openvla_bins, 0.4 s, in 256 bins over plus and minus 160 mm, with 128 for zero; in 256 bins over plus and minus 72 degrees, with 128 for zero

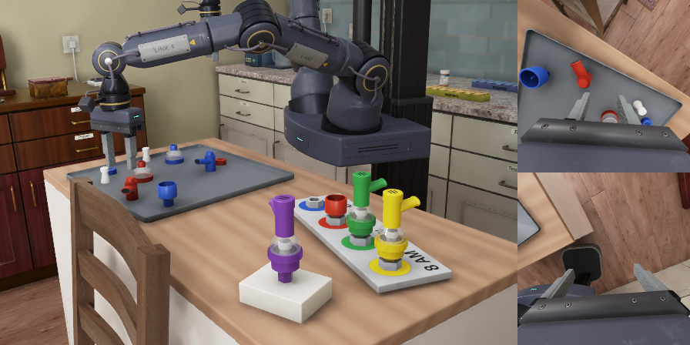R -149 -373 1806, 3 95 30, -25 -29 92, 110. L -302 -23 1245, 3 95 30, -87 -13 48, 51. Base. Camera 421, -3 -95 -30

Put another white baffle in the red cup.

127 128 130 128 128 128 255 127 127 130 128 128 128 118 155 61 128
